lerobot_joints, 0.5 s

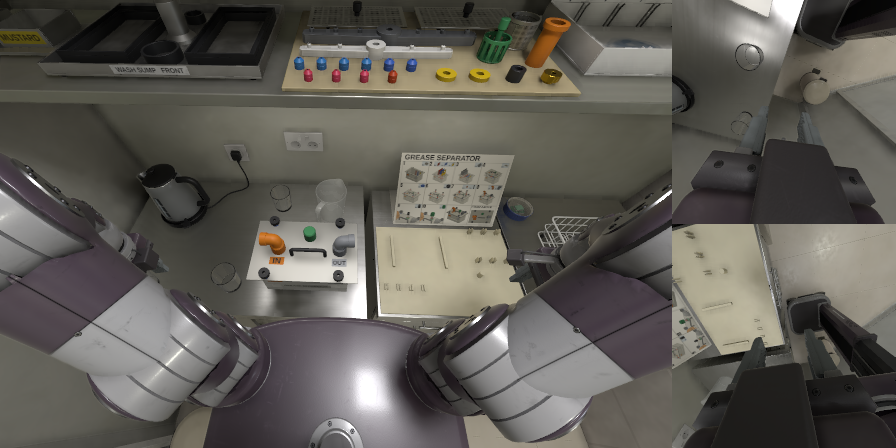R joints 54 -11 30 120 0 41 38, 211 -397 356, 0 0 -100, -100 2 0, 57. L joints 54 -8 25 122 1 41 -136, 216 401 362, 1 0 -100, -99 -16 -1, 44. Torso joints 943. Base. Camera 11 2 906, 56 2 -83, 3 -100 0
{"right_j1.pos": 53.8, "right_j2.pos": -11.0, "right_j3.pos": 29.8, "right_j4.pos": 120.4, "right_j5.pos": -0.2, "right_j6.pos": 40.8, "right_j7.pos": 37.7, "right_grip.pos": 60, "left_j1.pos": 54.2, "left_j2.pos": -8.0, "left_j3.pos": 24.7, "left_j4.pos": 121.9, "left_j5.pos": 0.7, "left_j6.pos": 41.0, "left_j7.pos": -135.6, "left_grip.pos": 47, "t1.pos": 942.9, "forward.pos": 0.0, "left.pos": 0.0, "turn_left.pos": 0.0}

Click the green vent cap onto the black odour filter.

{"done": true}
